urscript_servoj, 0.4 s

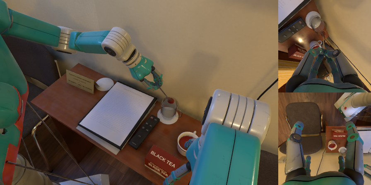R joints 81 47 -68 85 91 -92 -36, 518 -197 1066, 0 0 -100, 0 100 0, 126, tips 0 -73 123, 72 0 123, 0 72 123, -72 0 123. L joints 34 31 -32 110 28 -83 -70, 527 163 970, 58 -20 -79, 46 88 12, 0, tips 0 2 121, 5 0 122, 0 -7 122, -7 0 122. Torso joints 529. Camera 369 -325 1517, 12 64 -76, 98 -21 -2
servoj([1.4169, 0.8178, -1.1920, 1.4764, 1.5817, -1.6124, -0.6332]) # right
rq_move(0) # right
set_thumb([0.000, -0.073, 0.123]) # right
set_index([0.072, 0.000, 0.123]) # right
set_middle([0.000, 0.072, 0.123]) # right
set_ring([-0.072, 0.000, 0.123]) # right
servoj([0.5946, 0.5341, -0.5656, 1.9148, 0.4951, -1.4469, -1.2238]) # left
rq_move(255) # left
set_thumb([0.000, 0.002, 0.121]) # left
set_index([0.005, 0.000, 0.122]) # left
set_middle([0.000, -0.007, 0.122]) # left
set_ring([-0.007, 0.000, 0.122]) # left
set_torso([0.529])

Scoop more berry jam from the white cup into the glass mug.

servoj([0.7084, 0.5776, -0.7612, 1.8735, 0.5894, -1.2754, -1.6355]) # left
set_thumb([-0.001, -0.014, 0.109]) # left
set_index([-0.023, -0.008, 0.098]) # left
set_middle([-0.003, 0.032, 0.076]) # left
set_ring([0.033, -0.001, 0.066]) # left
